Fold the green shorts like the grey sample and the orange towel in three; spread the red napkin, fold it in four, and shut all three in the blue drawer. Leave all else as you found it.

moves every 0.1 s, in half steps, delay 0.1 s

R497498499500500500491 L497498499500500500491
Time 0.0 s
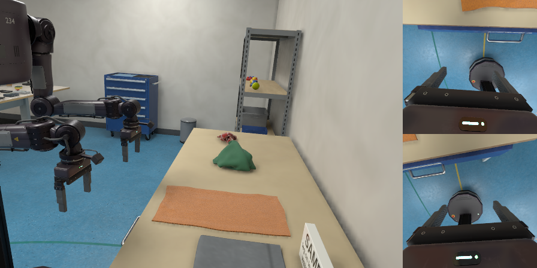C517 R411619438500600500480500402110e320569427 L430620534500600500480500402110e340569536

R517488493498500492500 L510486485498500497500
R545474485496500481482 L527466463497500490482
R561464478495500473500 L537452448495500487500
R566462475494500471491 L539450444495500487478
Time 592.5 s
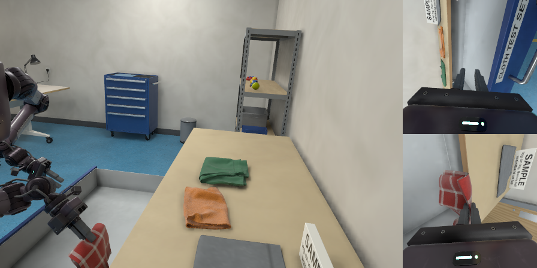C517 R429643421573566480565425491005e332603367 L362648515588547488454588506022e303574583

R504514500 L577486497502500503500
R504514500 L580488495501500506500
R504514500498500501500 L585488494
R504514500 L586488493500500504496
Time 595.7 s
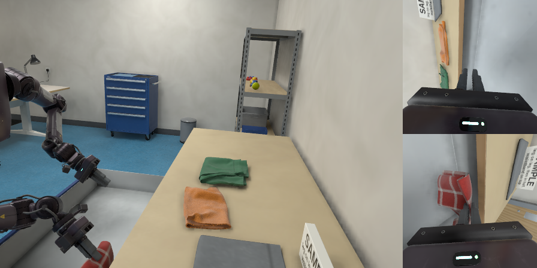C517 R431659420572565477565425491005e331607373 L411643511583555488446584508011e324578584

R470516504
R472516503
R473518502
R472520503
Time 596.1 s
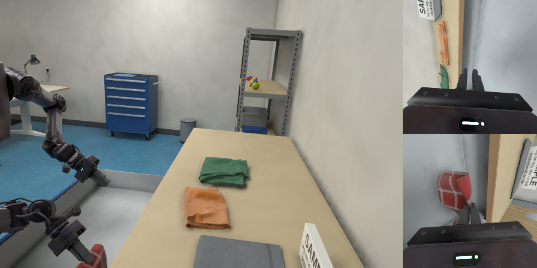C517 R425663421572565477565425491005e329607372 L411643511583555488446584508011e324578584

R472520503501502502500
R472520503
R472520503
R472522503499498503500
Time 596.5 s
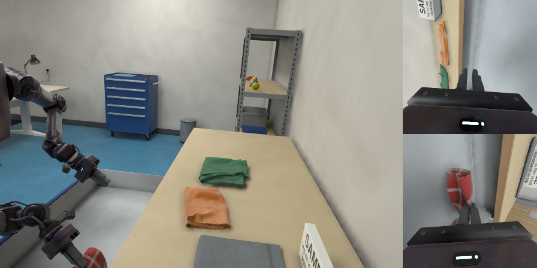C517 R419668422572566477565425490005e327608372 L411643511583555488446584508011e324578584

R472524503
R472524503
R472524503501500502500
R476524503
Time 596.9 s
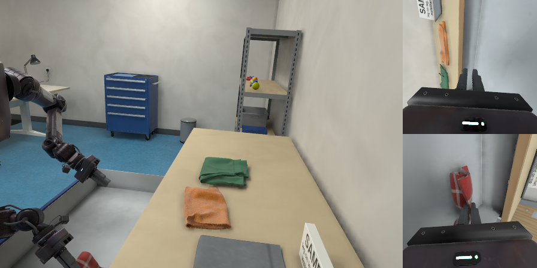C517 R413673423571567478567426491005e325609373 L411643511583555488446584508011e324578584

R476522503
R476520503499500503500
R479520503
R480518502501500502500
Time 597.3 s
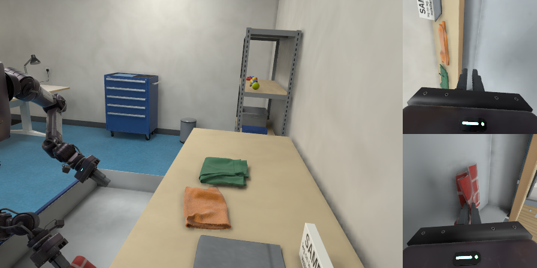C517 R408678424570568477568427491005e322610374 L411643511583555488446584508011e324578584

R480516502
R482516501501500502500
R485514502
R491508501
